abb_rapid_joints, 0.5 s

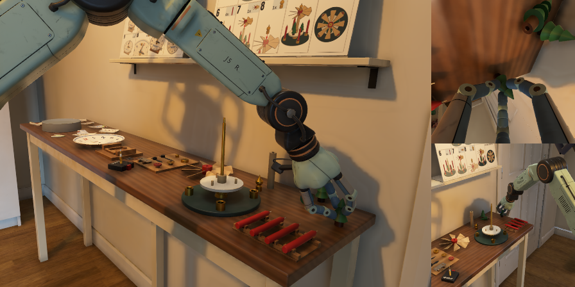R joints 29 31 86 12 18 -7, 599 -343 39, 50 -29 -82, 70 -42 58, 15, tips 0 -14 146, 14 7 146, -15 7 147. Torso joints 124. Base. Camera -22 -582 305, 71 67 -22, 69 -72 4
MoveAbsJ [29.2,31.2,85.7,12.3,17.6,-6.5], vmax, fine, tool0;
g_MoveTo 14.8;
Set_thumb [0.0,-14.4,146.2];
Set_index [13.7,7.1,146.3];
Set_middle [-14.6,7.4,146.5];
Set_torso [124.4];
Set_base [0.0,0.0,0.0];

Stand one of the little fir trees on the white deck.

MoveAbsJ [29.4,29.5,84.9,12.9,20.4,-8.4], vmax, fine, tool0;
g_MoveTo 0.0;
Set_thumb [0.0,-9.6,144.3];
Set_index [5.7,5.1,143.3];
Set_middle [-5.7,4.5,142.5];
Set_base [-0.1,0.1,0.0];
